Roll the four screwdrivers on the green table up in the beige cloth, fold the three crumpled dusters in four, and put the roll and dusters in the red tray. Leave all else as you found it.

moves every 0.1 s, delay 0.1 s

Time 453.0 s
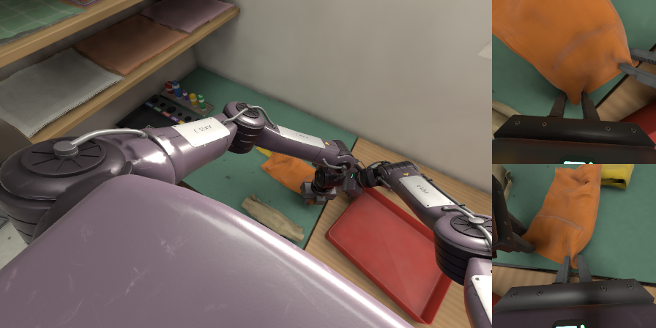C559 R583684336445581522538501593013e588581260 L563685317501600499600499497028e496583322 E535559

R500502501
R499502500501500499497 L496503500500499501496
hold
R500502500500500498497 L495502500499500501496
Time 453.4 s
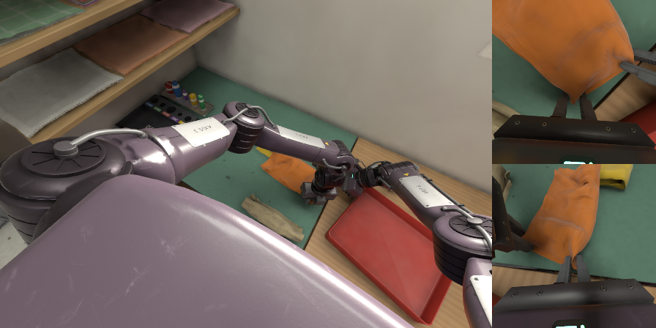C559 R583684336445580522537500593010e588581260 L563685317501600499600499498022e496583322 E535559

hold
R499502499501501499500 L495503501500500502496
R499502499
R499502499500500499497 L495503500500500501496
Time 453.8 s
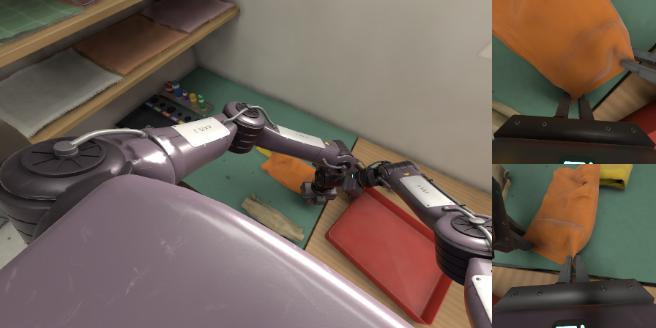C559 R583684336445581522538500593007e588581260 L563685317501600499600499497015e496583322 E535559

hold
L495503501500500501497
hold
L494503500500500502497
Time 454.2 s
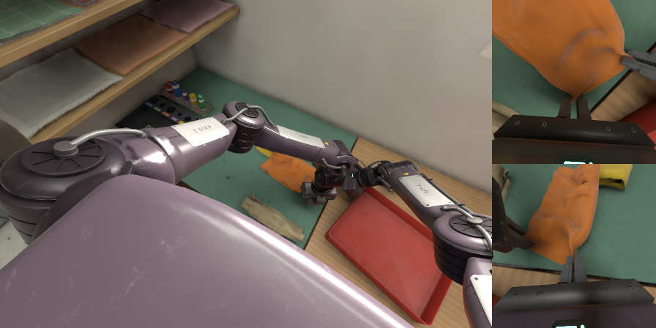C559 R583684336445581522537500593003e588581260 L563685317502600499600498497009e495583322 E535559

R498502498500501499506
L495503500
hold
L495503500500500501497
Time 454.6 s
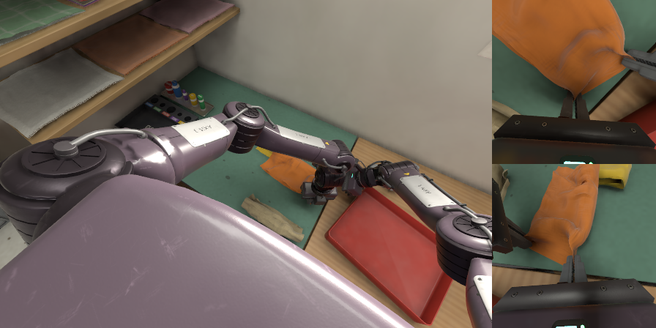C559 R583684336446581523538500593003e589580260 L563685317501600499600499497004e496583322 E535559

hold
hold
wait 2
R498499498500501500504 L494499501500501501504
R498495498 L493496502501502501500
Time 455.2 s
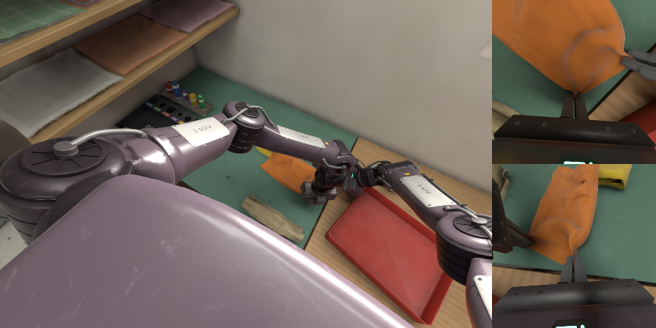C559 R583684336446581523538500593003e589580260 L563685317501600499600499497002e495583322 E535559

R499490499500502499500 L494490502501503501500
R499485499500503499500 L495486501502503501500
R499483498500503500500 L495485501502504500500
R499483499501503500500 L495485502502504500500
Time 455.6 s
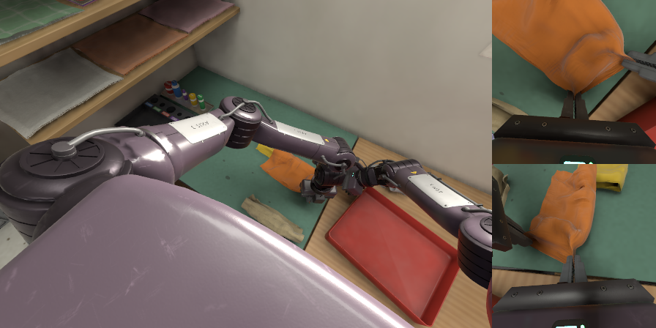C560 R582680335446581524541500591003e594576257 L561681317500600501600500494002e494581323 E535559

R500484499500503500500 L496485503502503500500
R500484500500503499500 L496486502502504500500
R499484500500503499500 L495486503502504500500
R499485500500503500500 L496486502502503500500
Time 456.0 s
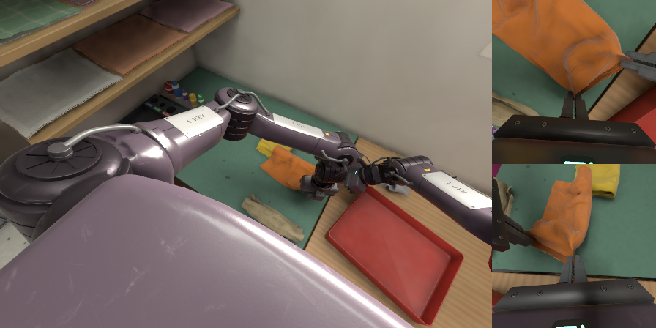C559 R581674336447581526544500590003e600570254 L560675319501600504599500488002e491577327 E535559

R500488500501502500500 L497489501502503500500
R500492499 L497493501
R500496499
hold
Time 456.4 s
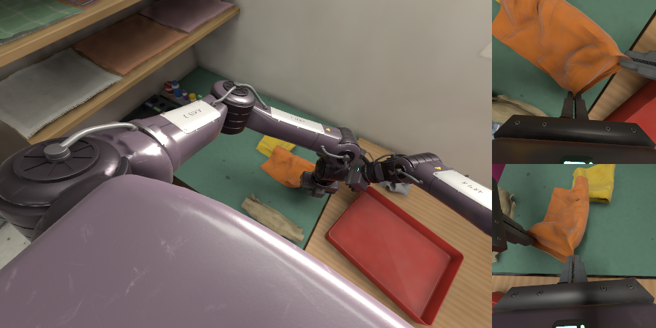C559 R581670336448581528547500588003e604567252 L559671320501600507599500483002e490575329 E535559

R500498500500501499500
hold
R500499499
R500498499 L498498499
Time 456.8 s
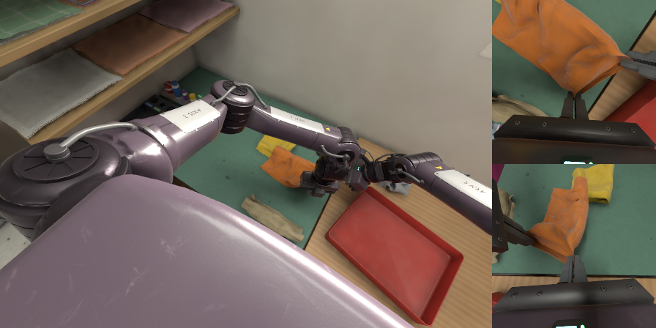C559 R581669336449581528547500588003e604567252 L559671320501600507599500484002e490575329 E535559

R497494500500502500500 L496494501501502500500
R495489502501503500500 L493488505503504499500
R492484503501505501500e505499494 L489483508504506499500
R489479503501506501500 L487479510505508499500
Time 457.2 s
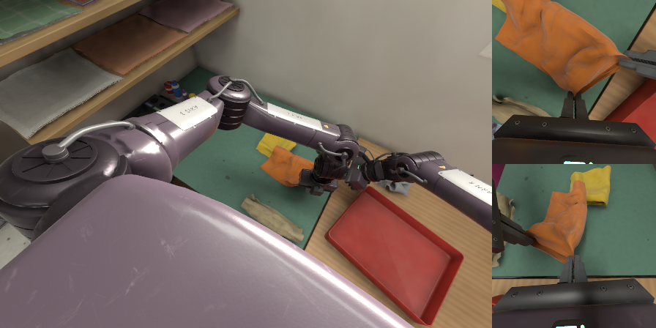C559 R580666337449581530550499586003e605566251 L557667322503599510598499480002e488574330 E535559

R488478503501507501500 L487477510505509499500
R489478504501507501500 L488477511506509498500
R489479503500507501500 L488477512506509498500e487479511
R489478504501508501500 L488478512506509498500e488472511
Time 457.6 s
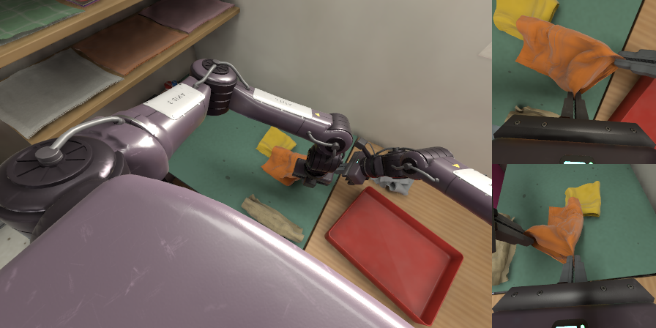C559 R575657338451579536559499581003e610563246 L552657327507598518594499466002e481568336 E535559

R490479503501508501500 L488478512506510498500
R490480502501508501500 L487479512506511497500
R489480503502509501500 L487480513505511496500
R489480504502509501500 L486480514505510496500
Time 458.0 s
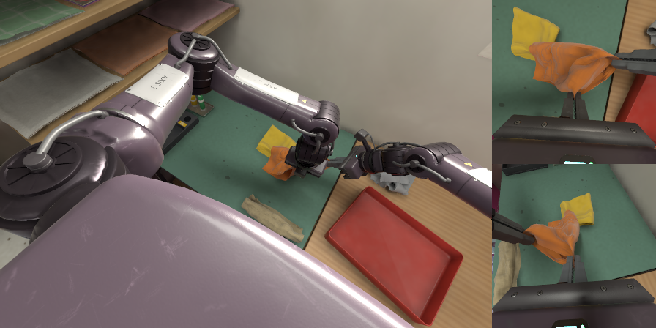C559 R571648340455578543569499572003e613561242 L546648333515596525587499452002e473558340 E535559

R490481504502509502500 L487481514506510496500
R491481504502509502500 L488482513506511496500
R492482502501509501500 L490482512506511496500
R494481501502509501500 L493481511506511496500e471496501
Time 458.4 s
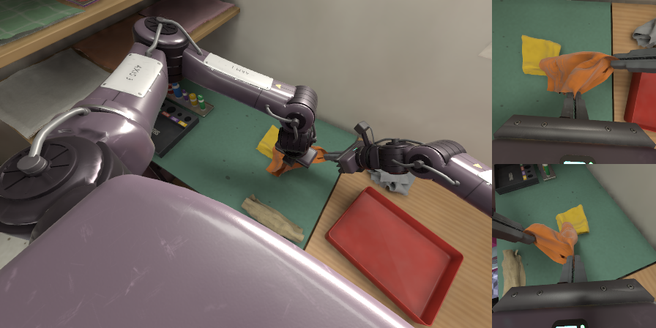C559 R567640342460576551579499562003e615560238 L541640339525592530578499438002e459553342 E535559

R495481500502509501500 L496481508506511495500
R497480499502510501500 L500480506505511495500
R500478496503511501500 L503477506505511495500
R502476494503512502500 L505476505505511494500
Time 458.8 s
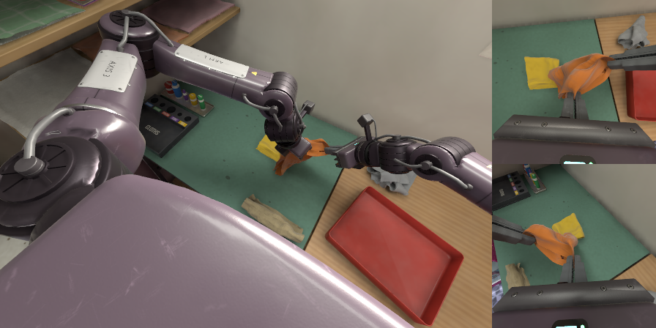C559 R566631342467574559587499549003e617559235 L540631343537587532566500425002e447550342 E535559

R504475492503513502500 L506476504505510493500
R505476492503513501500 L507476505504510493500
R506479492503512501500 L508478505504511493500
R507482492504512501500 L509481505505511493500
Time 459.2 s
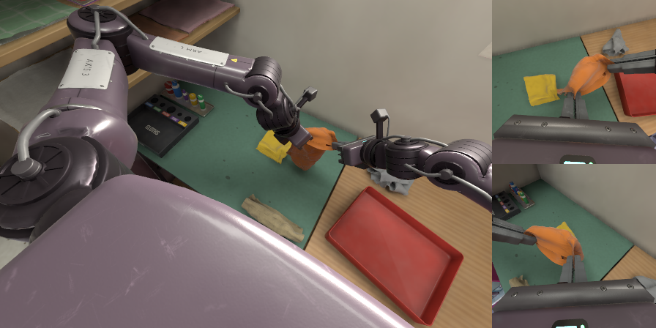C559 R568620340478570568595499531003e620557229 L543620346550580531553500415002e437548340 E535559

R508486491503513501500 L510485504504509493500
R509488490503513500500 L512489502503508493500
R511491489503513500500 L516491501503508494500
R512493489503512500500 L518493499503508494500
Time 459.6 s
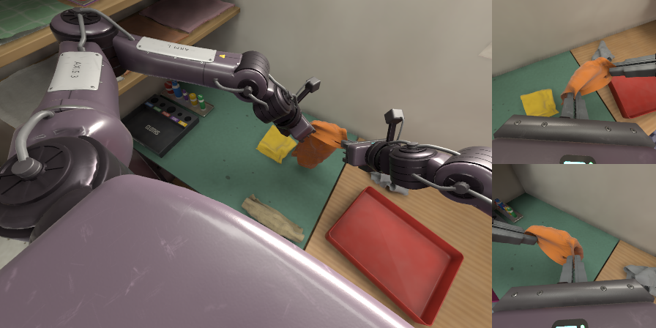C559 R572614336491566574599499512003e622556223 L549615348563573528541500409002e432548338 E535559

R510496491502509500500 L514495499502506495500
R506498494501506500500 L509497498501503497500
R503499496
hold
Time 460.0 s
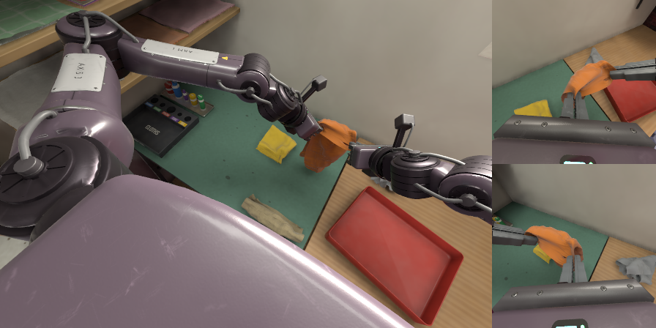C559 R575613333500564577600500500003e623556220 L554613348569568525534500406002e432549339 E535559

hold
hold
hold
hold
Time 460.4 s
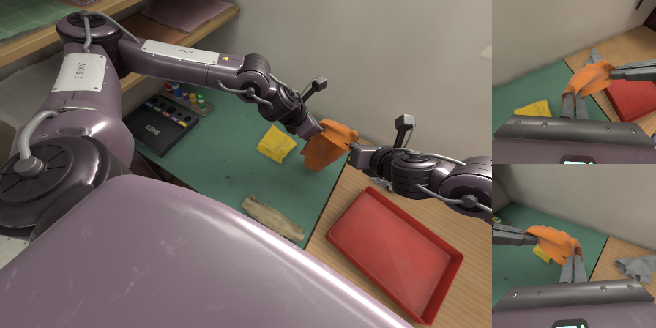C559 R576613333500564577600500500003e623556220 L554613348569568525534500406002e432549339 E535559

hold
hold
L500499499
L500499499500501499500
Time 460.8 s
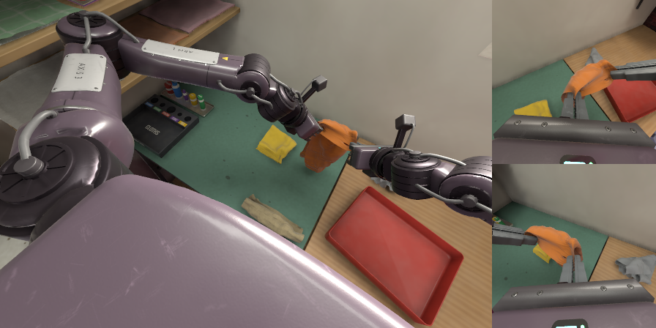C559 R576613333500564577600500500003e623556220 L554613348569568525534500406002e432549339 E535559

hold
L499499499500500500500
L499499499
hold
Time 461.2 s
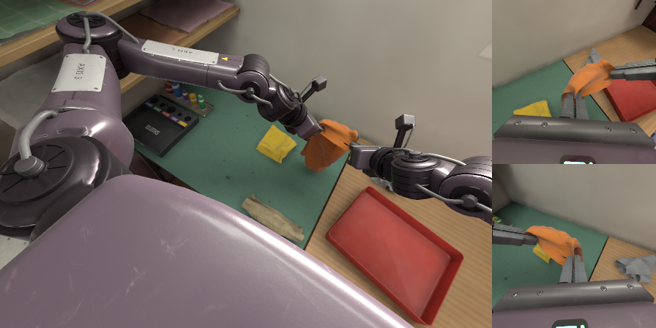C559 R576613333500564577600500500003e623556220 L554613348569568524533500406002e432549339 E535559

hold
hold
hold
hold
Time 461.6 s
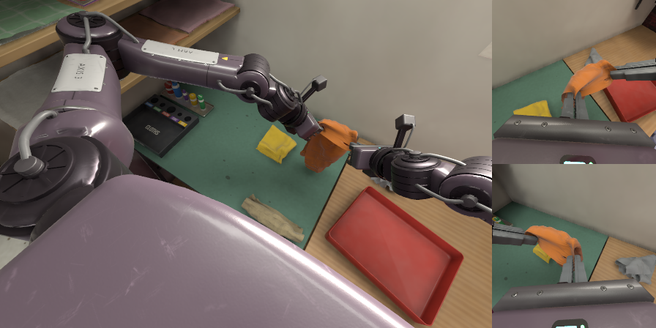C559 R576613333500564577600500500003e623556220 L554613348569568524533500406002e432549339 E535559

hold
R497500495 L497499495
R495500491499500500500 L494500491500501501500
R492501487499499500500 L492501487500502502500e498497500
R491501485498498500500 L490501485499502502500e498496498
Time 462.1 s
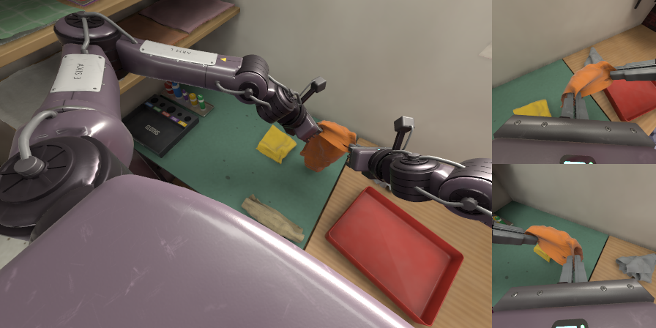C559 R574613331500565576600500500003e623556219 L553613346569569524533500405002e431549338 E535559

R490503483498498500500 L490503484499502502500
R490504484498498500500 L490504484500502503500
R491506484497497499500 L490506484499503503500
R492508485496497499500e502497499 L491508485499503504500
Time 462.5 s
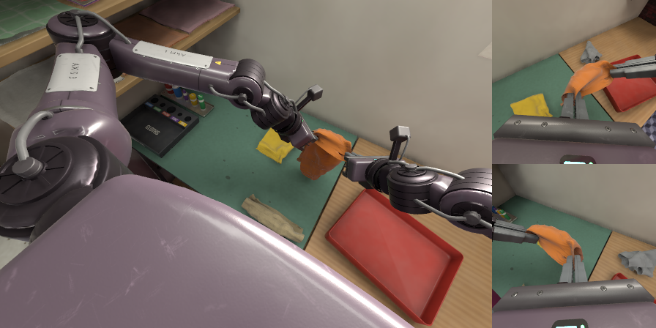C559 R570615325498567574600500503003e623556216 L549615340567571521530501405002e430549338 E535559

R493512487496496500500 L493511487499504505500
R496514490496496500500 L496514490499504505500
R499516495495497500500 L499516495498503505500
R503516501495499500500 L502516501499501504500
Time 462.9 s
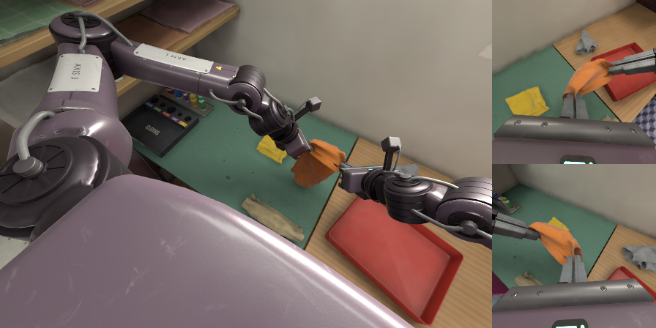C559 R568620319494571570600499509003e624557215 L547620334563576516524500403002e431549338 E535559

R504516504496500500500 L504516504499500504500
R505515505497500499500 L505515505499500503500
R506513507498501499500 L506512507500499502500
R508510509499502500500 L508510509
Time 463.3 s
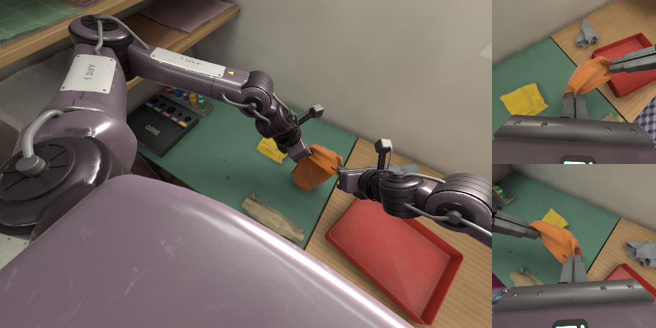C559 R569628321494576565599500510003e623558219 L548628336558580514523500403002e436551340 E535559

R510507511500502500500 L509507511500498500500
R510506512500502500500 L510505512500498499500
R510505512501502500500 L510504513501498498500e510501502
R510504512501502500500 L510504513501498499500
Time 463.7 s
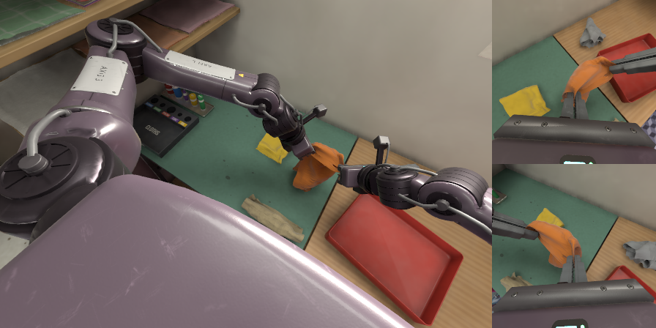C559 R573631326495576564600500508003e622560222 L552631340557580515526500403002e441553341 E535559

R510503512501502500500 L510503512500498499500
R510503513501502500500 L510503512500498499500
R510504513501502500500e496501511 L509504513501498498500
R510504513501502500500e497500510 L509505513501498498500
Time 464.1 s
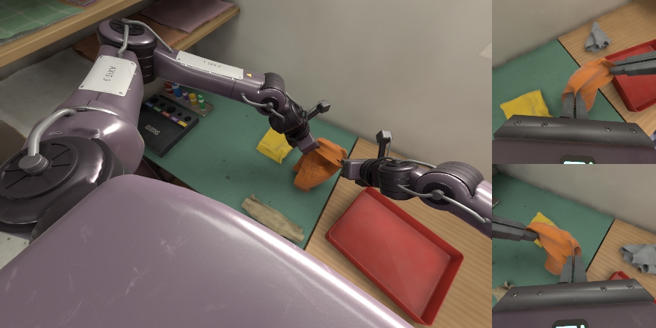C559 R578634333497575566600500504003e621561225 L557633347558579517529500404002e445553342 E535559

R510504513502502500500 L509505513501498498500
R509505513502502500500 L509504513501498498500
R509505512502502499500 L509504513501498498500
R510504512502502499500 L509505513501498497500
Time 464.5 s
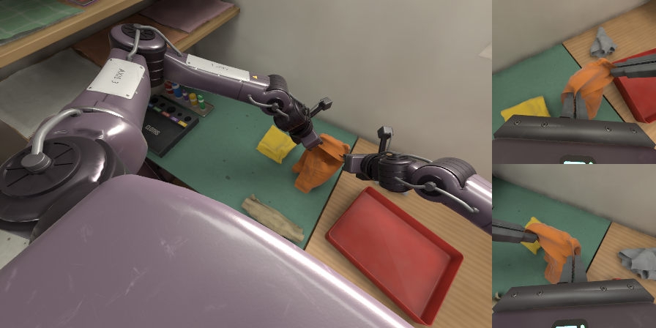C559 R583636339499574567600500501003e619562228 L561636354560577520532500405002e448555342 E535559

R509505513502502500500 L509505513501498497500
R509505513502502500500 L509504513501498498500
R509505512502502500500 L509504513501498498500
R510504512502503500500 L509505513501498498500
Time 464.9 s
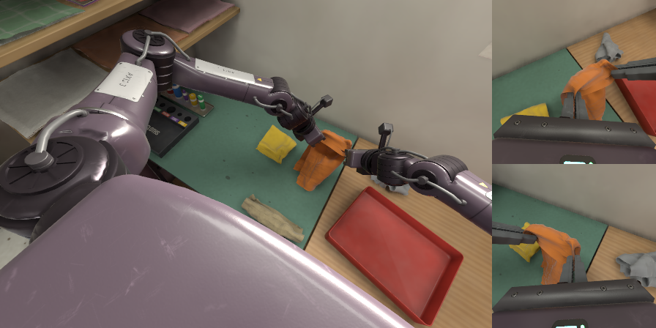C559 R587639345501572569600499499003e618564231 L566639360562575523534500406002e452558342 E535559

R510504513502503500500 L509505513501498498500
R509504512502502500500 L509504512501498497500
R507503509502501500500 L506503509
R504501505 L503501505501499499500
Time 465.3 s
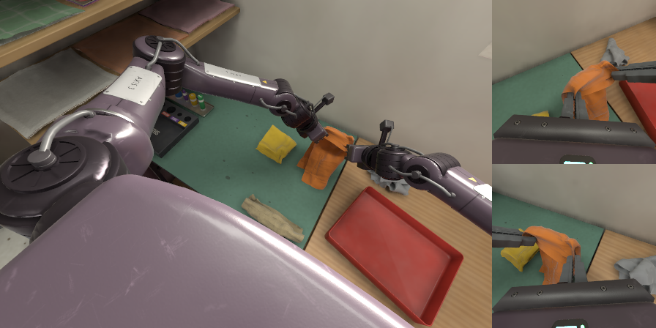C559 R591641351504570571600500495003e616566234 L570641366564573526537500407002e456561341 E535559

L501499502
R500499499
hold
hold
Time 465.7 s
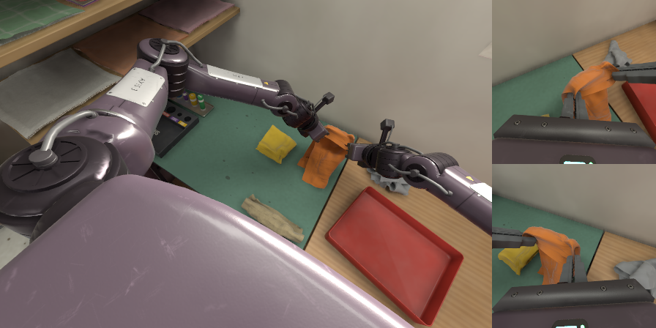C559 R592642353504569572600500495003e615567235 L571642368564572527538500407002e457561341 E535559

L499499499
hold
hold
R500499499 L500499498
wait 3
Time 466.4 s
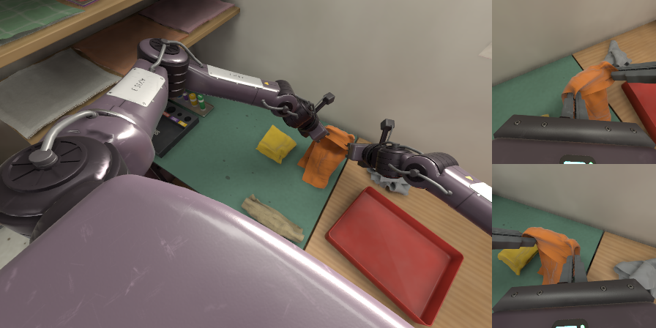C559 R593642353504570572600500495003e615567235 L571642368564572527538500407002e457561341 E535559

R499498498 L499497498502502501500
R499496498499499499500 L498496498504505502500
R498494496499498500500 L497494497505508503500
R497493495498497500500 L497493496506510505500
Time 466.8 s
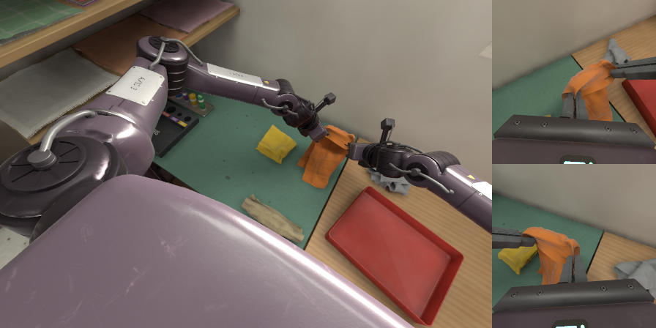C559 R592641353504570571600499495003e615566235 L571641367564572526535504406002e457560342 E535559

R496492494498497500500 L496492494507510505500
R496491493498498500500 L496492492507511505500
R495491492498498500500 L494492492508511505500
R494491492498497500500 L494490492508511505500e503488501
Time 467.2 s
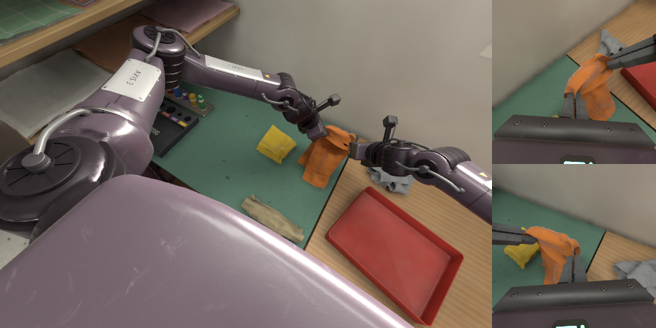C559 R591638351501572570600499499003e616564234 L570638365563574524519515403002e456556342 E535559

R494491491498497500500 L494490491507510505500e502487501
R494490490498497500500 L493490490507510505500e499489501
R492490489498497500500 L492490489507511505500e498489501
R492490489498497500500 L493489489507511505500e500490500
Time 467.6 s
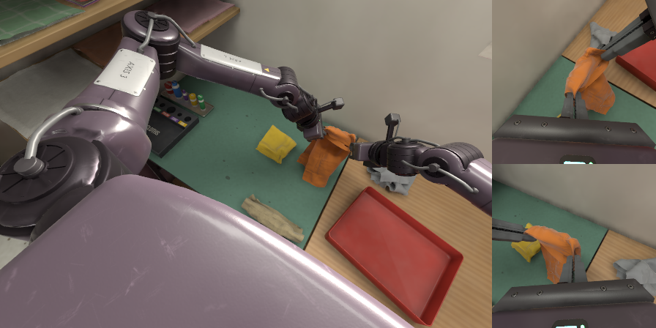C559 R588634347497574567600499504003e618561232 L567634361560577522499529404002e455551343 E535559

R492489489498497500500 L492489489507511505500e500489501
R492489488498497500500 L492490488507510505500
R492489488498496500500 L492489488506510505500
R492488487497495500500 L491488488504510506500
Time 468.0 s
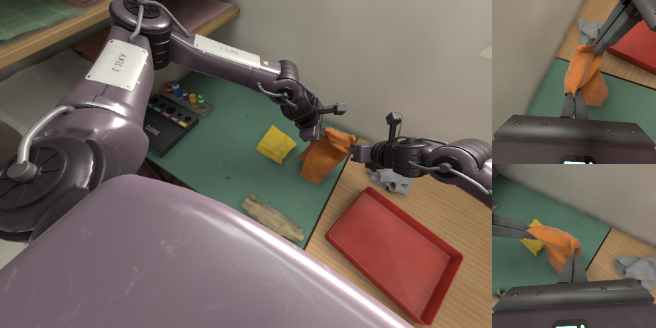C559 R585630342494576564600500509003e619559230 L564630356558579521481538409002e453546343 E535559

R490487486497494499500 L490487486501510508500
R489487484496494499500 L489487484499509510500
R488487483495493499500 L488486482498509510500
R487486481495492499500 L488486481498509510500
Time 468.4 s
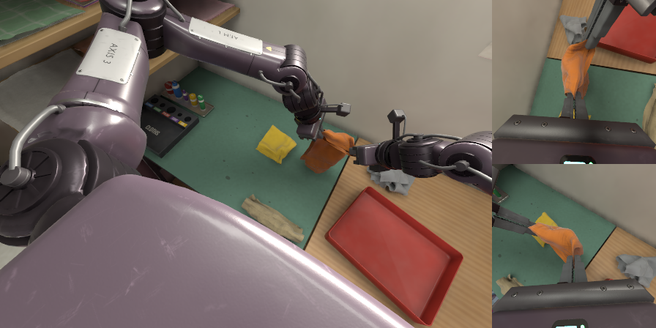C559 R581624336490580560598499518003e621555228 L559624350550586513463535414002e453540342 E535559

R487485481496493499500 L487486481498509510500
R487486481496494499500 L486486481498508510500
R490490485497495500500e501489499 L489489486499506507500
R494494491498497500500e500493500 L494493491500504504500e506492498
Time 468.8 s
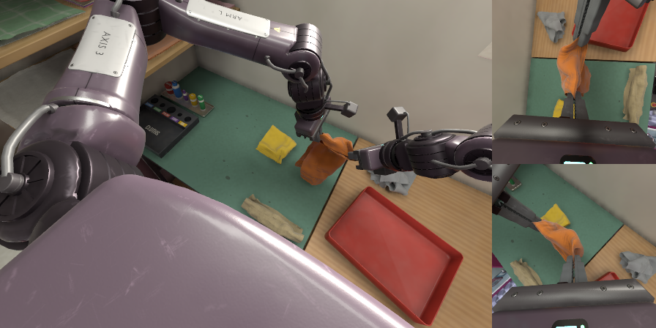C559 R575618328485583553596499528003e621551226 L554618342539592505448526419002e455533342 E535559

R497497496 L497497495500502502500
hold
R499499499
L499499500
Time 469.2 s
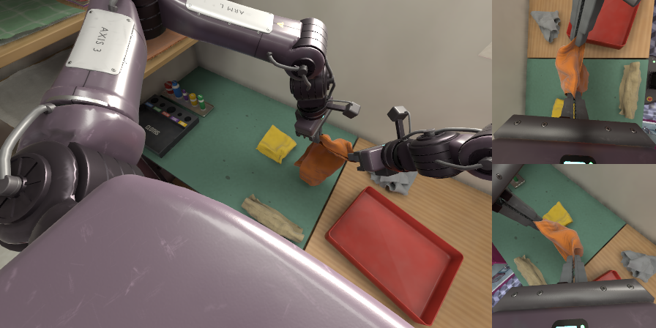C559 R574617326484584552595500530003e622549226 L553617341536593504445525420002e456531341 E535559

hold
hold
hold
hold
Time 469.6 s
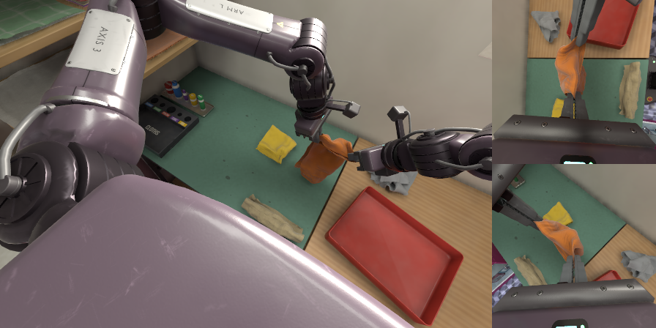C559 R574617326484584552595500530003e622549226 L553617341536593504445525420002e456531341 E535559

hold
R500500499500499500500
hold
hold
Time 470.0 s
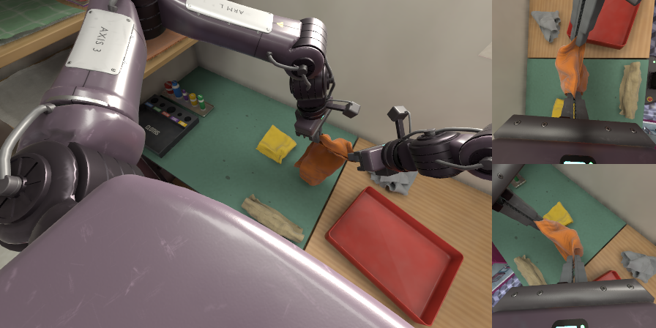C559 R574617326484584552595500530003e622549225 L553617341536593504445525420002e456531341 E535559

hold
hold
hold
R499499499
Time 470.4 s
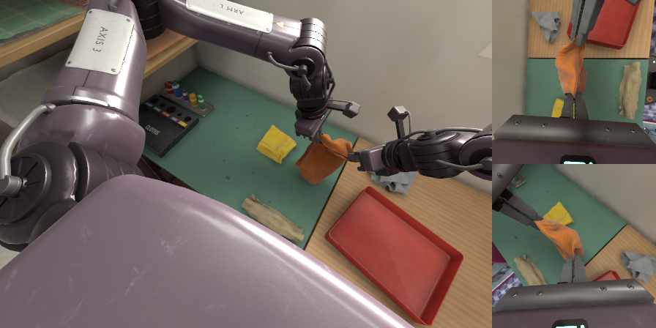C559 R574617326483584552595500531003e622549225 L553617341536593504445525420002e456531341 E535559

hold
hold
hold
hold
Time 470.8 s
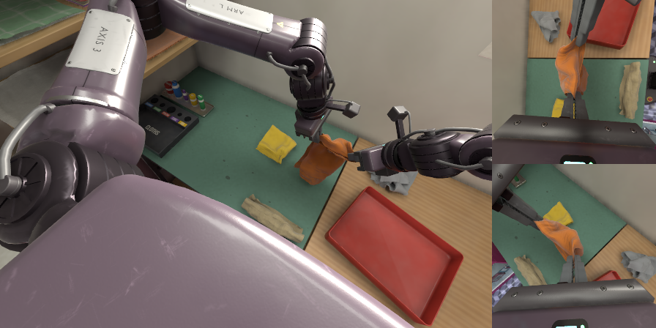C559 R574617326483584552595500531003e622549225 L553617341536593504445525420002e456531341 E535559

hold
hold
hold
hold
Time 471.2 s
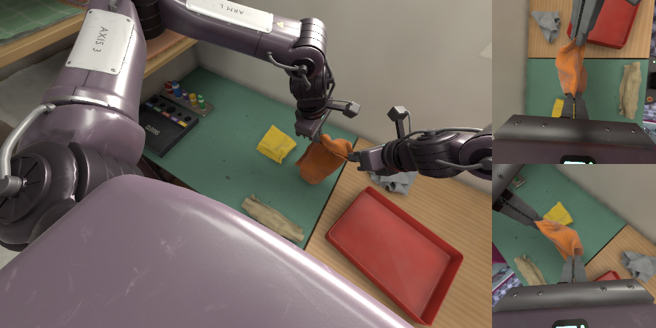C559 R574617327483584552595500531003e622549225 L553617341536593504445525420002e456531341 E535559

hold
hold
hold
hold
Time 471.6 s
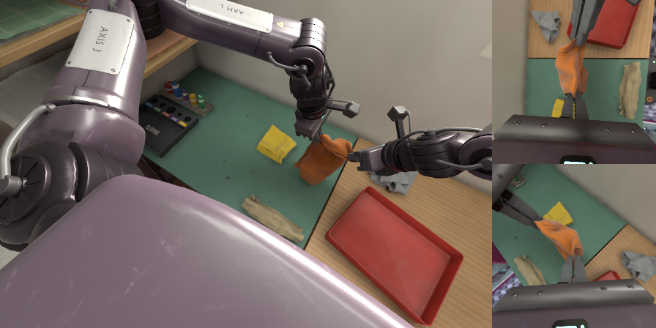C559 R574617327483584552595500531003e622549225 L553617341536593504445525420002e456531341 E535559

hold
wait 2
R500502500 L500502500
R502505502 L501506502501500500500
R503509504 L503509504502500500500
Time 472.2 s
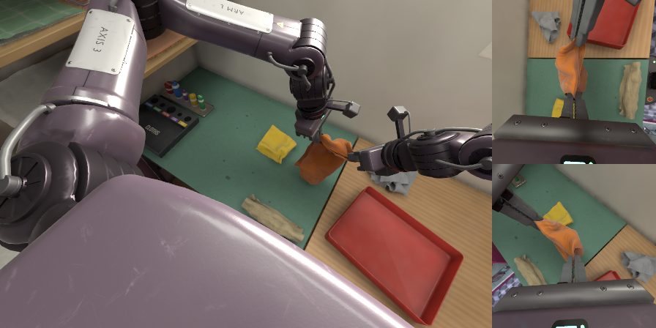C559 R574617327483584552595500531003e622549226 L553617341536593504445525420002e456531341 E535559

R503511505501500500500 L504510505502500500500
R504511505 L504511506502500500500
R505511505 L504511506502500500500
R505511506 L503511506503499499500
